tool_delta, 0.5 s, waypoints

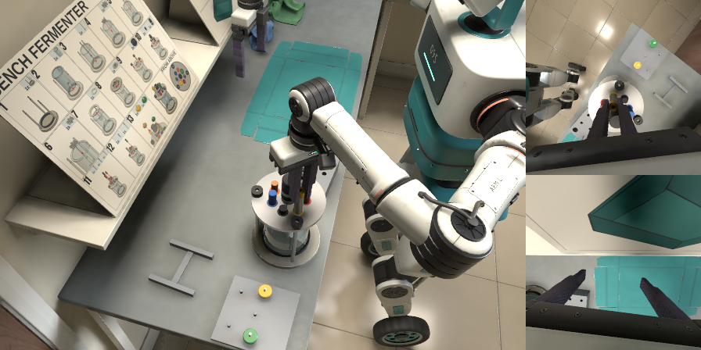R -31 741 1031, 0 100 0, 41 0 91, 128. L 81 730 548, 0 100 1, -90 0 -44, 19. Base. Camera 973, 0 77 63, 100 0 0

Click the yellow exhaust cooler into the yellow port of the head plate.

R500500500 L500500500500500500515 B500500500
